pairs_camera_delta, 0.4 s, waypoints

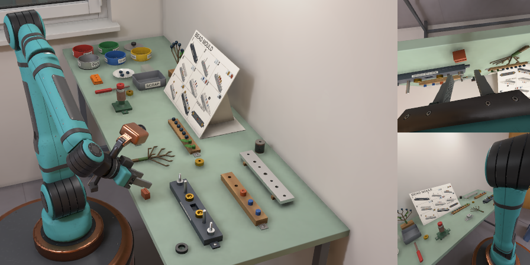R -173 147 1636, 66 33 68, -53 -45 72, 48. Camera 1050, 1 -85 -52

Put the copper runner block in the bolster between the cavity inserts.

position x=+0 y=+34 z=+20 rotation rx=+0.0 ry=+0.0 rz=+0.0
